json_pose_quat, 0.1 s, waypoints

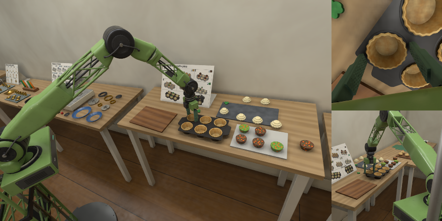R 992 -125 47, 0 0 -100, -9 -100 0, 84. Base. Camera 463 -936 822, 32 75 -58, 84 -50 -18
{"arm": {"position": [0.992, -0.125, 0.047], "rotation": [0.001, -0.999, 0.046, 0.000], "gripper": 0.084}, "base": [0.000, 0.000, 0.000]}

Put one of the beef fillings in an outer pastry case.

{"arm": {"position": [0.996, -0.128, 0.092], "rotation": [0.000, -0.999, 0.046, 0.003]}}
